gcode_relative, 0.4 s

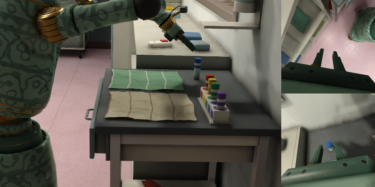R 677 -266 916, 66 -33 -68, -45 -89 -1, 35. L 422 198 921, 17 0 -99, -99 0 -17, 30. Base. Camera -284 -1596 1258, 46 83 -32, 88 -48 3

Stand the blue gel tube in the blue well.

T1 G91 G1 X4.9 Y-0.5 Z-5.5
